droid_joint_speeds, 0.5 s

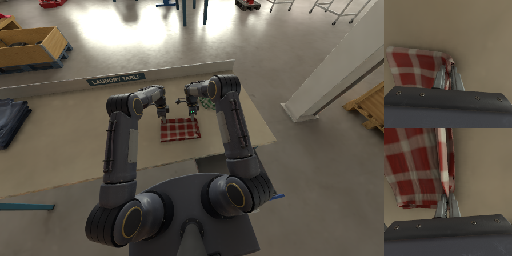R joints -11 67 -10 64 -10 61 -70, 569 -124 851, -17 2 -99, 98 -11 -17, 5. L joints -16 75 -10 52 -9 68 102, 592 66 850, -17 2 -99, 98 -11 -17, 12. Torso joints 570. Base. Head -12 57. Camera 44 -14 1570, 52 -11 -84, -20 -98 0

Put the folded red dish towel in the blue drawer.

[-0.13, -0.33, -0.02, 0.34, -0.04, -0.06, 0.09, 0.96, -0.14, -0.37, -0.04, 0.42, -0.02, -0.11, 0.07, 0.94, 0.000, 0.000, 0.000, 0.000, 0.00, 0.00]
